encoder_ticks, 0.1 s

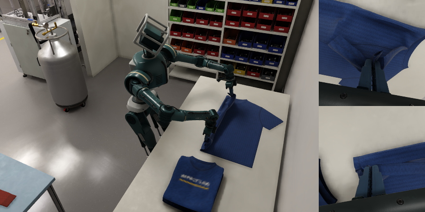R joints 84 31 -100 72 94 -80 40, 532 -196 888, -11 0 -99, 0 100 0, 4. L joints 61 39 -51 82 57 -92 32, 583 268 955, 24 0 -97, -1 100 -1, 4. Torso joints 428. Base. Camera 802 -1417 2156, -35 70 -63, 90 43 -3
3002,2404,906,2866,3113,1136,2505,4,2739,2487,1463,2980,2698,996,2408,4,428,0,0,2048

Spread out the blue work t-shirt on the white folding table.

3012,2402,887,2867,3123,1146,2541,2,2739,2482,1463,2974,2694,990,2429,2,427,0,0,2048
